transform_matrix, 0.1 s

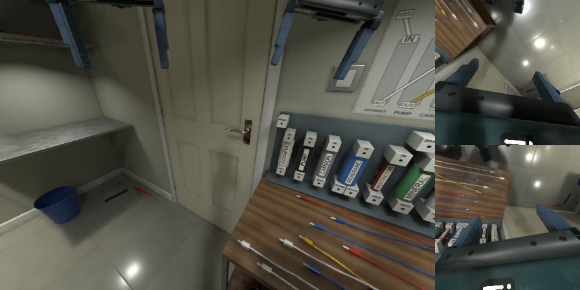R 394 -227 525, 5 19 -98, 30 93 20, 110. L 407 90 530, 0 0 -100, 0 100 0, 110. Base. Head -9 27. Camera 120 -14 512, 88 -14 -45, -16 -99 0
right matrix: -0.952 0.300 0.053 0.394 0.305 0.933 0.191 -0.227 0.008 0.198 -0.980 0.525; gripper: 0.110
left matrix: -1.000 -0.001 0.000 0.407 -0.001 1.000 -0.002 0.090 0.000 -0.002 -1.000 0.530; gripper: 0.110
base: 0.000 0.000 0.000
head: -0.158 0.463

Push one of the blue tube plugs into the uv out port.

right matrix: -0.865 0.492 0.095 0.409 0.496 0.814 0.301 -0.253 0.070 0.308 -0.949 0.517
left matrix: -1.000 -0.002 0.000 0.407 -0.002 1.000 -0.002 0.090 0.000 -0.002 -1.000 0.530
